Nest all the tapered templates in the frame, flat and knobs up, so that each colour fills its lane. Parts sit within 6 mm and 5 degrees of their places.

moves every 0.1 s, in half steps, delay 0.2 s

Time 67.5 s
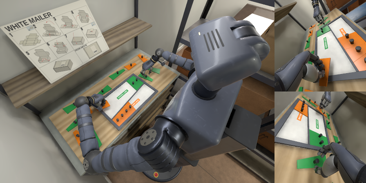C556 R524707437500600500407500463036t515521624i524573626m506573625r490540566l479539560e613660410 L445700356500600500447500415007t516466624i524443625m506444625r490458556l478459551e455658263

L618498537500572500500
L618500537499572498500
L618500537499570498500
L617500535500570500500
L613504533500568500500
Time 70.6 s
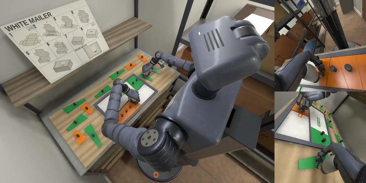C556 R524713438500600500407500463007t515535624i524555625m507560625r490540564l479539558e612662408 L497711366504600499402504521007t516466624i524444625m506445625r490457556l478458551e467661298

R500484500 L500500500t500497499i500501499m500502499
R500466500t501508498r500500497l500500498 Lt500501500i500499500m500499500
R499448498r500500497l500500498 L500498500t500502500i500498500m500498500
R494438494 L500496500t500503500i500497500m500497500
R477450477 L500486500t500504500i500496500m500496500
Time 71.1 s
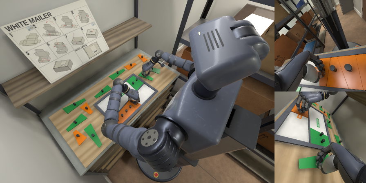C556 R524710438500600500407500463006t515536624i524555625m506559625r490540560l479540554e613661409 L497711366504600499402504521009t516467624i524442625m507444625r490457556l478458551e467661298

R454472458500504500500t501510497i498495498m500495498r500501498l500501499 L499474498t500511500i500488500m500486500r500500503l500501504
R428490434500506500500t501511497i498494498m500494498l500501499 L497458499i500489500m500487500r500501504l500501503e479480501
R406496416500506500500t502512496l500501499 L491448496500496500500t500506500i500491500r500502507l501502506e465468495
R395498406500508500500t502510497r499501499l500501499 L470458488500480500500r500501504l501501503e462476471
R394500405500508500500t502511496 L447478478498464501500r500499503l500500503
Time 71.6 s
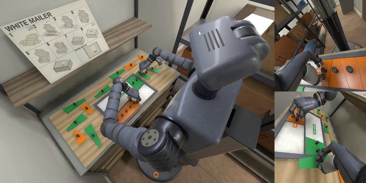C556 R512700426500600500406500465006t515536624i524555625m506559625r490541557l479541552e604663410 L497704366503600499402504521033t516478624i524430625m507430625r490458559l478460554e463657298

R401504408501508502500t501512496i499493498m500493497r499502499 L419490467498448501500r500500502l500500502
R410510416501508502500e420532459 L401496459498434501500r500500502
R435520438e441526463 L392500455498428501500e482508396
R461530463500502500500 L390502456498426501500r500500501l501500501e489506399
R484526484 L393502457498426501500r500501501
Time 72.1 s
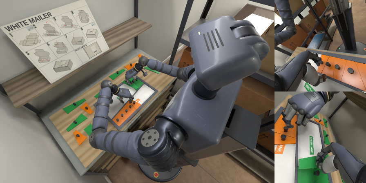C556 R485701402500600500404500472005t515536624i524554626m506559625r490543556l478542551e582672401 L477699358503600499403502475036t515478624i524428625m507428625r490459564l478461558e455657276

R496516498t501507498i498497499m500495498 L394498459499428503500
L392500460499428503500r500501501
R503502501 L391500458499428503500
Ri499496498 L392500455499428503500
L392500455499428503500
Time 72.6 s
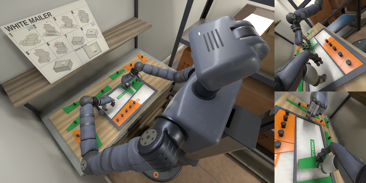C556 R481706400500600500404500473006t515536624i524554626m506559625r490543556l478542551e581673399 L449699348502600500437501423036t515478624i524428625m507428625r490460566l479461559e453655257

L391500458499426503500
L392500460499426503500
R500500500 L393500457499428503500
L393502457498428501500
L398506461498432501500
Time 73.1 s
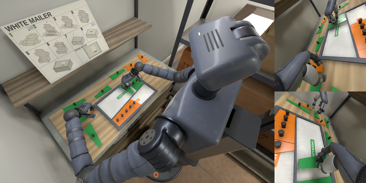C556 R482706400500600500404500473006t515536624i524554625m506559625r490543556l478542551e581673399 L416699335501600500509500400036t515478624i524428625m507428625r490460566l479461559e454651242

L410514465499438503500
L437526477501456502500
L467534487501476502500
L486528497498490501500
L497518499
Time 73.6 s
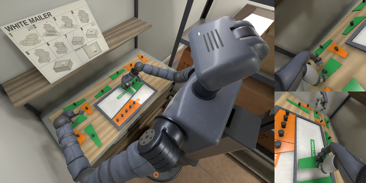C556 R481706399500600500404500473006t515536624i524554625m506559625r490543556l478542551e581673399 L392703326501600501558500419036t515478624i524428625m507428625r490460566l479461559e454652243

L501510502
L503504501
hold
hold
R501504497502502503500 L500512500t500497500i500503500m500504500
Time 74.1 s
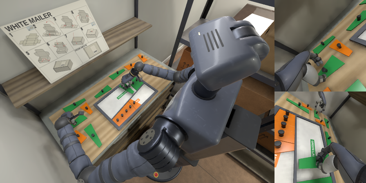C556 R481706399500600500404500473006t515536624i524554625m506559625r490543556l478542551e581673399 L391707326500600500560500420036t515478624i524428625m507428625r490460566l479461559e455653244

R500508496503502505500 L500522500t500496500m500505500
R501514497505500504500 L502526499i500504500
R501518497 L500522500501500502500t499497500i500504500m500505500
R504516502 L500516500t499497500m500505500
R507510508 L500510500t500497500i500504500m500505500
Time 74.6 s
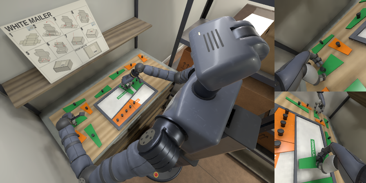C556 R481709399497600502404498473006t515536624i524554625m506559625r490543556l478542551e583675398 L392711326500600500560500420028t516475624i524431625m507433625r490460566l479461559e456655245

R513506518 Lt500497500i500504500m500505500
R521502527 Lt500497500m500505500
R523500526 Lt500496500i500504500m500505500
R519500521 Li500504500
R509502511 Lt500496500i500504500
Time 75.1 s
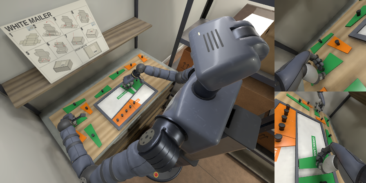C556 R485711403497600503404498473006t515536624i524554625m506559625r490543556l478542551e587674400 L391713326500600500560500420017t515470624i524437625m507441625r490460566l479461559e456655245

R503502505 Lt500496500i500504500
Lt500499500i500499500
Lt500496499i499500500m500503499r500500499
Lt500494498i499501499m499505498r500500497l500500497
Lt500496498m499504498
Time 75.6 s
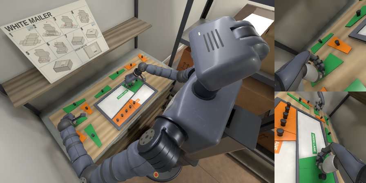C556 R487711406497600503404498473006t515536624i524554625m506559625r490543556l478542551e588673400 L391713326500600500560500420010t515467624i524441625m507442625r490460566l479461559e456655245

Rt500506498i500497499m500496498 L500498500t500495499i500502500m500505499r500500497
Rt500502500i500499500m500499500 L500484500t500494498i500503499m500505498r500500497l501499498
R500498500t500499500i500501500m500501500 L500466500t500492498l501499498
Rt500498500i500502500m500502500 L501448502t500491498i499503499m500505498r500500497l501499498
R500496500t500497500i500504500m500503500 L507438503500504500500m500505498r500499497l500500498
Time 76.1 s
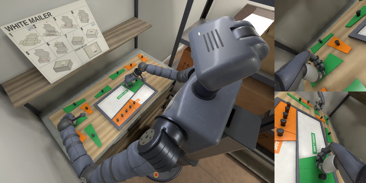C556 R487711406497600503404498473007t515535624i524555626m506560625r490543556l478542551e588673400 L391711326500600500560500420008t515466624i523442625m506444625r490460561l479460556e455654244

R500484500t500496500i500505500m500504500 L522450517500514500500t500491497i499504499l500500498
R500468500t500489500i499515500m500512500r500500503l500499502 L544472534499524498500t500490497m499507497r500499498l500500498
R503450501i500514500m500510500r500499504l501498505 L568488555499538498500t500488496i500505498m499508496r500499498l500499498
R505438504500504500500r500498507l500499504 L585496568500548500500
R520450518500514500500r500499504 L594500576500552500500t500487496i499506498r500499499e495506531
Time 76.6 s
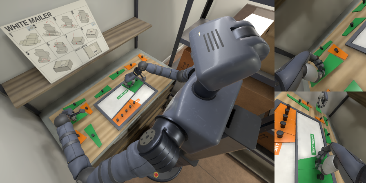C556 R487706405497600503404498473026t514527624i524566626m506569625r490542558l478541552e587672402 L398700331500600500549500413007t516466624i523442625m506444625r490459558l478459552e454652244

R539472537497524499500t501498500i500501500r500501503l500500502 L597500577500554500500r500499499
R562490556497538499500r500500502 L597498577502556499500
R578498572497550499500r500500502 L598498579502556499500
R587500579497556499500l500500502e577496484 L597498577500554500500
R587500579496556498500r500500502e569496480 L597500577500554500500
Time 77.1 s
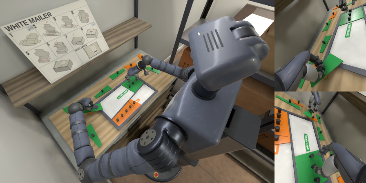C556 R497697415498600502400498497036t515521624i524572625m506573625r490541564l478540557e600670404 L424699352500600500500500400007t515465624i523443625m506444625r490458556l478459551e453655256

R578500572498552497500 L594500576499554498500
R568500564499544498500r500499501l501500501 L594500576499554498500
R547500544499530498500 L594500576500554500500
R525500522501516497500 L594500576500554500500
R510502508502508499500l500499501 L592504573502552499500
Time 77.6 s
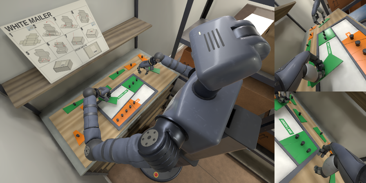C556 R518697434499600500409499542036t515521624i524572625m506573625r490541566l478540559e614668399 L451700373500600500450500414007t515465624i523443625m506444625r490458556l478459551e455656280

L584512566502546499500
L561522548500534500500
L535528528500520500500
Rl501500500 L516526511500510500500
L504516502
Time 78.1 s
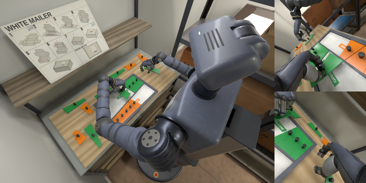C556 R520697436500600500412500547036t515521624i524572625m506573625r490540566l478539560e615668399 L473703390500600500419500441007t515465624i523443625m506444625r490458556l478459551e463654301

R499498498 L499506498
L499502498
hold
hold
L498504501500506496500
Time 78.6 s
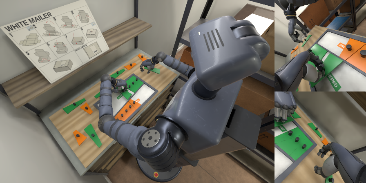C556 R520697436500600500412500547036t515521624i524572625m506573625r490540566l479539560e615668399 L474706390500600500418500443007t515465624i523443625m506444625r490458556l478459551e464655302

L498508504498510492500
L498514504
L501518502498502497500
L504516502
L506510506
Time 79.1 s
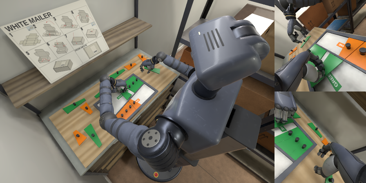C556 R520697436500600500412500547036t515521624i524572625m506573625r490540566l479539560e615668399 L474709391504600498415503447007t515465624i523443625m506444625r490458556l478459551e466654306

L512504516
L521502527
L522500529e511488526
L518500522e504488519
L509500511e500490512
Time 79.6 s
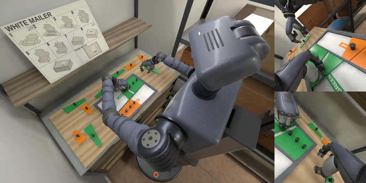C556 R520697436500600500412500547036t515521624i524572625m506573625r490540566l479539560e615668399 L478711396504600498415503447007t515465624i523443625m506444625r490458556l478459551e469653311

L502502503e498492504
hold
hold
hold
Lt499491497i499504499m500506498r500499500
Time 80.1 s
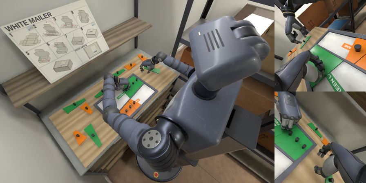C556 R520697436500600501412500547036t515521624i524572625m506573625r490540566l479539560e615668399 L479711397504600498415503447007t516465624i523443625m506445625r490458556l478459551e469651313

R497500499 L500498500t500497499i500501499m500502499
R490500494500498500500 Lt500501500i500499500m500499500r500501500
R477500488500496500500 L500496500t500502500i500498500m500498500r500501500
R448500475499494498500 L500484500t500503500i500497500m500497500
R419500462500492500500 L499470498t500504500i500496500m500496500
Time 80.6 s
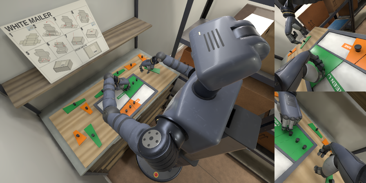C556 R518697435500600500411500546036t515521624i524572625m506573625r490540566l479539560e613669399 L479711398504600498415503447010t516467624i524441625m506443626r490458556l478459551e468651313

R397500452500488500500 L496450498t500511500i500487500m500486500r500500503l500501501
R387502447500488500500 L496436493500498500500i500489501m500487500r500501504l501502505
R383502444500488500500 L488448477500486500500t500506500r500501507l500501504
R386502445500486500500 L478472455498472501500l500501503
R384502446501486502500 L464490428498458501500r500501504l500500502
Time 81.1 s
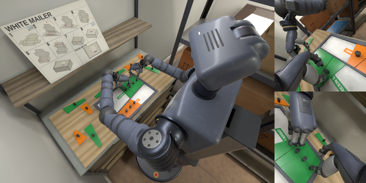C556 R490698423501600500407501537036t515521624i524572625m506573625r490540566l479539560e587674399 L478698396504600499417502444035t515478624i524428626m506429625r491459561l479460555e463649307

R383502444501488502500 L455498408499446503500
R385504443501488502500 L452500400499440503500r500500502l500500502e465518360
R385504443501488502500e404470495 L452498400501440502500
R386504445499488503500e407452509 L452500400501440502500l500500502
R389504450498488501500e405450494 L454500404498440501500l501500502
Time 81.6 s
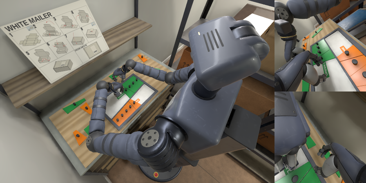C556 R458699407501600500403501525036t515521624i524572625m506573625r490540566l479539560e559670396 L465697372502600500455501411035t515478624i524428626m506428626r491460565l478461558e453655273

R394508451498488501500e405456470 L457498409498444501500
R405516454499488503500e413460459 L462500420501450502500
R434526467e442470465 L474500445501466502500
R464534482501496502500e468480482 L488500472498482501500
R486532497e486490497 L495500491
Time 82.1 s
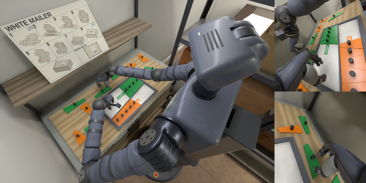C556 R431702395501600500401501514036t515521624i524572625m506573625r490540566l479539560e535657389 L454697349500600501501501400035t515478624i524428626m506428626r491460566l479461560e455654246

R498522504e498496504
hold
hold
hold
hold
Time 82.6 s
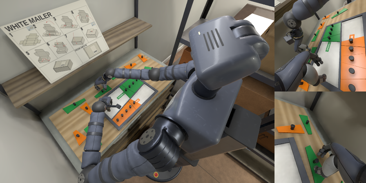C556 R429707395500600500401500513036t515521624i524572625m506573625r490540566l479539560e533656389 L453697348500600500504500400035t515478624i524428626m506428626r491460566l479461560e455653244

R501512502t500504500i500495500m500496500 L496500498500494500500
R501524502t500505500m500495500e499498503 L490500492500486500500
R500528500i500495500m500495500e498496504 L474500476500468500500
R500522500t500504500i500494500m500495500e499496503 L459500462500450500500
R501514497t500504500i500495500m500495500 L451502453500438500500
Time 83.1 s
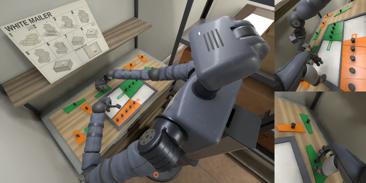C556 R429711395500600500401500513028t515525624i524567625m506568625r490540566l479539560e533656389 L451697346500600500516500401035t515478624i524428626m506428626r491460566l479461560e456654242

R500508500i500494500m500495500 L447502450500432500500
Rt500504500i500494500m500495500 L446502448500430500500
Rt499504500i500494500m500495500 L444502449500430500500
Rt499504500m500495500 L444504449500430500500
Rt500504500m500496500 L444504449498428501500
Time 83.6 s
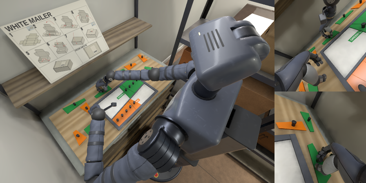C556 R429713395500600500401500514014t515531624i524559626m506560625r490540566l479539560e533655389 L436697332500600500571500430035t515478624i524428626m506428626r491460566l479461560e461656234

Rt500504500 L444504449498428501500
R500498500t500503499i499497499m500498499 L444504449498430501500
R500486500t501508497i499495498m500496497r500500498l500500498 L444506449498430501500
R500468500t501512495i498492497m500494496r500500497 L444504449498430501500
R500448500t501514496m500494497l501500497 L444504449499430498500
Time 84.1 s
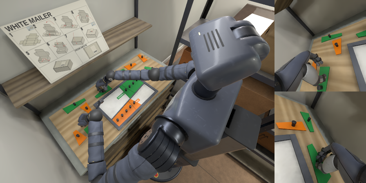C556 R429712394500600500401500513008t515533624i524556625m506557625r490540566l479539559e533655389 L420699318500600500600500490035t515478624i524428626m506428626r491460566l479461560e465661237

R504438500498498501500t501513496r500500497l501501497 L445504451499430498500e494510536
R516450495498484501500r500500497 L448508452498432501500
R528472493499468498500r500500497l501500498 L454514458498440501500
R542490489499450498500r500500497l500500498 L469526472500460500500
R554496484500436500500 L484532484500478500500
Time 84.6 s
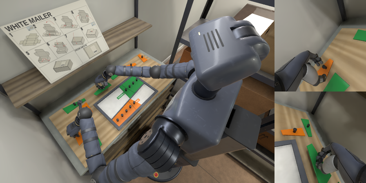C556 R432700393500600500400500501007t515535624i523555625m506557625r490540561l479540555e536655395 L405701305500600500586500551035t515478624i524428626m506428626r491460566l479461560e464664246

R560500480500430500500r500501497l500500498 L495528491498490501500
R560498480500428500500 L499518498
R560500480499426498500l500501498 L501510502500500500500
R559500481499426498500
R559500481497426499500r500501499 L500500500
